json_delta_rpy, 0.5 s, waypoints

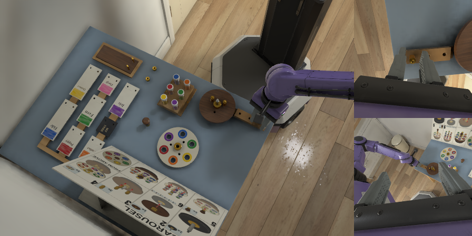R 356 -66 582, 24 75 -61, 83 -49 -27, 94. L 396 269 38, 25 2 -97, 7 -100 0, 28. Camera 775 455 1137, -17 -31 -93, -75 66 -9

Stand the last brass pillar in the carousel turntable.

{"right": {"position": {"x": -0.3, "y": 0.1, "z": -0.1}}, "left": {"position": {"x": -0.3, "y": 0.2, "z": -0.8}, "rotation": {"roll": 0.0, "pitch": -0.1, "yaw": 0.0}, "grip": 0.00}}
